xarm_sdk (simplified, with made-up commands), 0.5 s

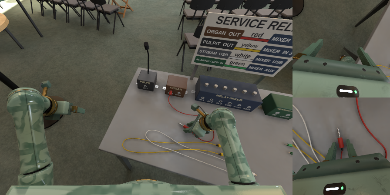R 389 -217 15, 25 33 -91, 80 -60 0, 31. L 417 354 133, 42 0 -91, -1 -100 -1, 110. Base. Head 0 52. Camera 118 0 618, 61 0 -79, 0 -100 0
right.set_servo_cartesian([388.7, -216.6, 15.1, 179.7, -24.4, 53.2])
right.set_gripper_position(236)
left.set_servo_cartesian([417.3, 353.9, 132.8, -179.7, -24.8, -0.9])
left.set_gripper_position(850)
base.move(0.0, 0.0, 0.0)
head.move(0.0, 52.1)

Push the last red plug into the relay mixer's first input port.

right.set_servo_cartesian([388.2, -216.1, 15.8, 179.7, -24.4, 53.2])
right.set_gripper_position(0)
left.set_servo_cartesian([417.4, 354.0, 132.7, -179.7, -24.8, -0.9])
base.move(0.1, 0.0, 0.0)
